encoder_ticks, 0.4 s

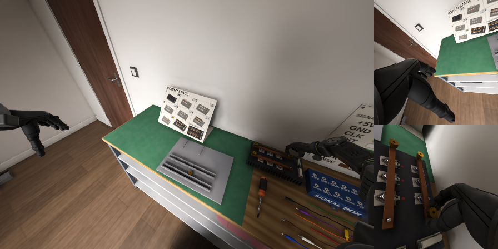R joints 58 69 -86 35 146 -48 -74, 472 -641 83, 0 1 -100, 97 23 0, 25, tips 12 21 104, 20 58 105, 6 58 106, -9 34 55, -18 33 49. L joints 156 84 -130 127 86 -80 42, 426 330 404, 0 0 -100, -100 0 0, 81, tips 13 10 103, 18 -89 104, 3 -90 105, -11 -90 102, -24 -88 86. Torso joints 837. Base. Camera 137 -12 664, 75 -10 -65, -13 -99 0
2702,2837,1065,2447,3708,1501,1210,25,12,21,104,20,58,105,6,58,106,-9,34,55,-18,33,49,3828,3008,567,3492,3023,1141,2525,81,13,10,103,18,-89,104,3,-90,105,-11,-90,102,-24,-88,86,837,0,0,2048

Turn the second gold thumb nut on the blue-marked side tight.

2699,2826,1074,2424,3716,1480,1178,25,12,21,104,20,57,105,6,58,106,-9,33,55,-18,32,50,3828,3009,567,3492,3023,1141,2525,81,13,10,103,18,-89,104,3,-90,105,-11,-90,102,-24,-88,86,837,0,0,2048
